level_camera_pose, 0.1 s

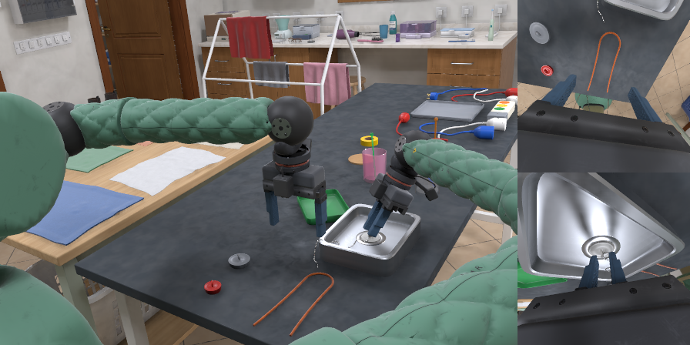R 206 600 1031, -49 87 -8, 15 0 -99, 20. L 27 472 855, 0 100 0, 82 0 -58, 95. Camera 646, -4 39 92, 99 10 0
R551650508451587492515500401020 L507618464500600500582500442095

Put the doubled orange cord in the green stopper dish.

R552643507451587492515500401020 L507619464
